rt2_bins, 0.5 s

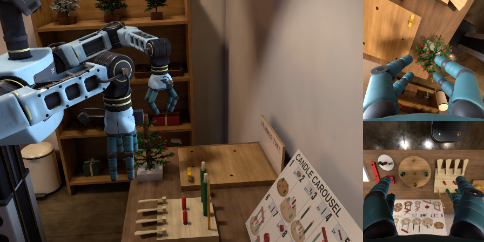R 376 -328 356, 0 0 -100, 0 100 0, 112, tips 19 -66 131, 19 66 131, -19 66 131, -19 -66 131. L 462 138 302, -1 0 -100, -92 -39 1, 38, tips 18 27 131, 19 -27 131, -19 -27 131, -19 27 131. Base. Camera 489 -1039 752, 3 92 -39, 100 -6 -5

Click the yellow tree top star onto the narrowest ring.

0 128 128 128 128 128 128 0 128 128 128 128 128 128 128 128 128 128 128 128 181 98 91 128 128 66 165 128 128 128 128 127 128 128 127 128 128 129 128 128 128 128
